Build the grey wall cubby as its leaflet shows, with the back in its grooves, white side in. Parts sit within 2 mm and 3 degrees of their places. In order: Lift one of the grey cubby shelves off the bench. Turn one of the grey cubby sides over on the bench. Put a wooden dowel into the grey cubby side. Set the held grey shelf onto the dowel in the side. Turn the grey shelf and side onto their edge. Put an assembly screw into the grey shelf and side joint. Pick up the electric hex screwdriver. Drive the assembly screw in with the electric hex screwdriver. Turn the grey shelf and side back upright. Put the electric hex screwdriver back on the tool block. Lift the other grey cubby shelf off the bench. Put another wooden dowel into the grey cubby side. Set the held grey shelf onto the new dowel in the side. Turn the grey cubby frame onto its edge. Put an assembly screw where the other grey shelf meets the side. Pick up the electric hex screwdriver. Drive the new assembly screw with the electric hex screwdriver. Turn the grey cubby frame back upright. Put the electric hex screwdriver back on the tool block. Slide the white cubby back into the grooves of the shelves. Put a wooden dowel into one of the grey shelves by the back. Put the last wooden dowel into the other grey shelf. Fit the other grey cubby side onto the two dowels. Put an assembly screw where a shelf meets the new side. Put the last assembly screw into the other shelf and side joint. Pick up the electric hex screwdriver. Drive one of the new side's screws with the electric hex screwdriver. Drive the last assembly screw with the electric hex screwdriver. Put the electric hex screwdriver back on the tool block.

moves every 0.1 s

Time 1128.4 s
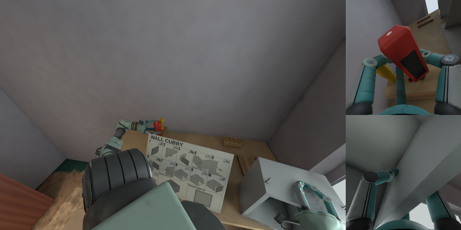C536 R616608291537500593500400500007t500482645i503506645m495507643e578633172 L478632394599516503503499400034t500538644i515486643m492486640e428611323 E557536

hold
hold
hold
hold
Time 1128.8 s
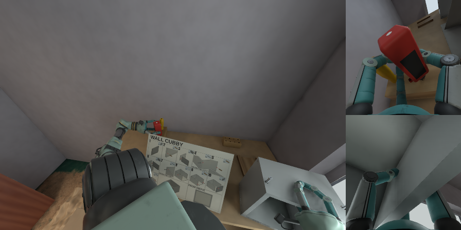C536 R616608291537500593500400500007t500482645i503506645m495507643e578633172 L478632394599516503503500400034t500538644i515486643m492486640e428611323 E557536

hold
hold
hold
hold
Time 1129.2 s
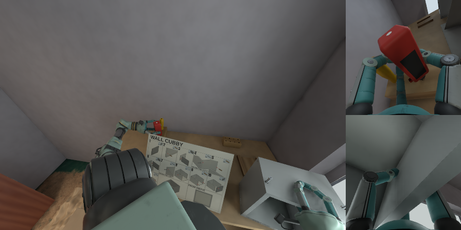C536 R616608291537500593500400500007t500482645i503506645m495507643e578633172 L478632394599516503503500400034t500538644i515486643m492486640e428611323 E557536

hold
hold
hold
hold
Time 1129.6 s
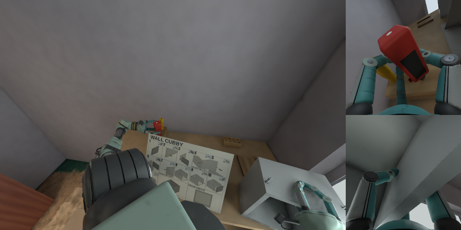C536 R616608291537500593500400500007t500482645i503506645m495507643e578633172 L478632394599516503503500400034t500538644i515486643m492486640e428611323 E557536

hold
hold
hold
hold
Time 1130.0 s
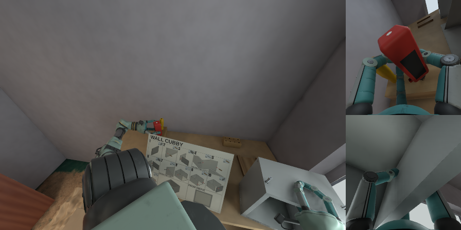C536 R616608291537500593500400500007t500482645i503506645m495507643e578633172 L478632394599516503503500400034t500538644i515486643m492486640e428611323 E557536

hold
hold
hold
hold
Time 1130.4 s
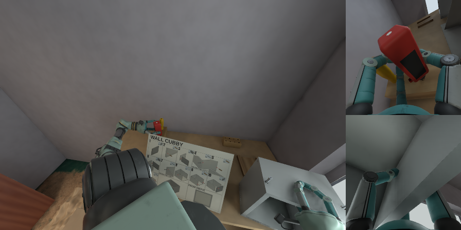C536 R616608291537500593500400500007t500482645i503506645m495507643e578633172 L478632394599516503503500400034t500538644i515486643m492486640e428611323 E557536

hold
hold
hold
hold
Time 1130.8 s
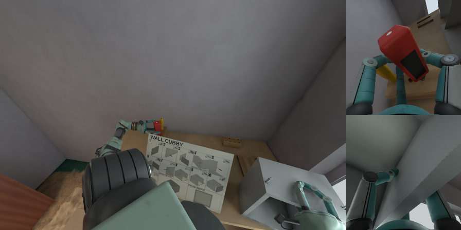C536 R616608291537500593500400500007t500482645i503506645m495507643e578633172 L478632394599516503503500400034t500538644i515486643m492486640e428611323 E557536

hold
hold
hold
hold
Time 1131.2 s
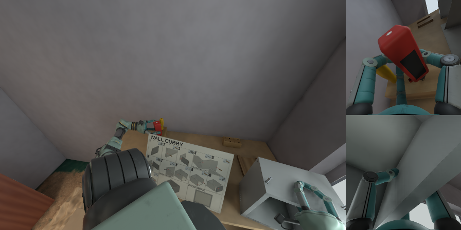C536 R616608291537500593500400500007t500482645i503506645m495507643e578633172 L478632394599516503503500400034t500538644i515486643m492486640e428611323 E557536

hold
hold
hold
hold
